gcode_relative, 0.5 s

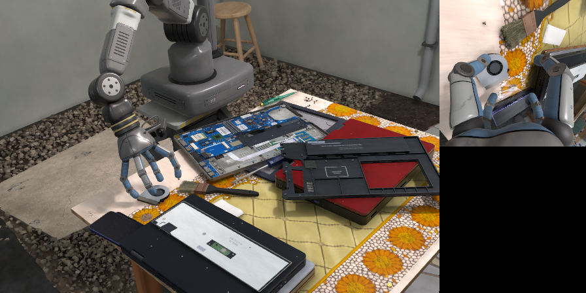R 330 -390 767, 50 4 -86, 66 -66 36, 92, tips 0 -54 124, 52 0 124, 0 52 124, -52 0 124. Camera 1120 -898 1410, -64 57 -52, 70 71 -7

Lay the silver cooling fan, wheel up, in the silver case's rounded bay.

G91 G1 X16.4 Y4.7 Z21.8 A-0.1 B-1.2 C3.2 S107.4
